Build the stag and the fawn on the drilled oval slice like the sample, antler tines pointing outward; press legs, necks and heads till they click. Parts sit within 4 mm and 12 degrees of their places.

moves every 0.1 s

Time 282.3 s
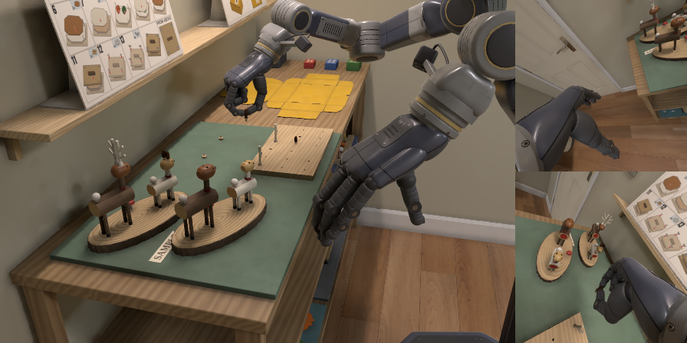C527 R488598507493600496412492453000t517536606i519555608m506545564r490542558l478541552e567575576 L531583377500600500599500513096t515512623i521394624m504394625r487393622l472396602e602589355

R484499453500491500500e468492474
R484500454500491501500e470492472
R485501457500492501500e474493472
R487503462499493501500e478495473
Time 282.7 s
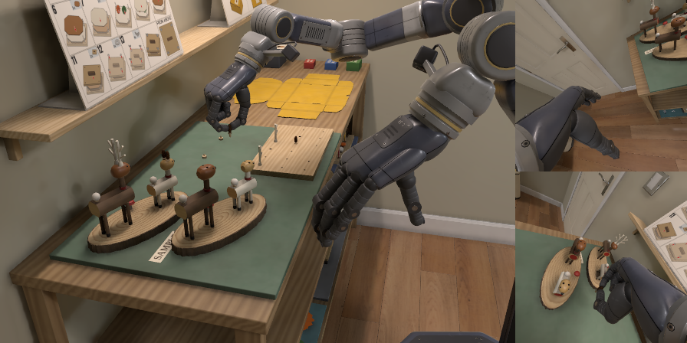C527 R480598487494600496419493442000t517536606i519555608m506545564r490542558l478541552e554571564 L531583377500600500599500513096t515512623i521394624m504394625r487393622l472396602e602589355

R491508472499495500500t502504498r500501500
R495514483500497500500
R498515492
R500512499
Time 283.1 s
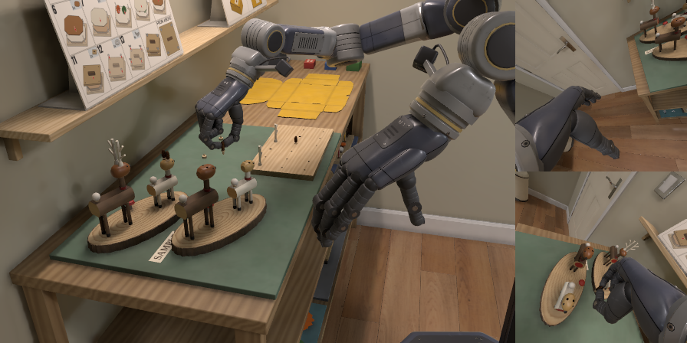C527 R478604480494600496421493439000t519536606i519555608m506545564r490542558l478541552e550572557 L531583377500600500599500513096t515512623i521394624m504394625r487393622l472396602e602589355

R501506502
hold
hold
hold
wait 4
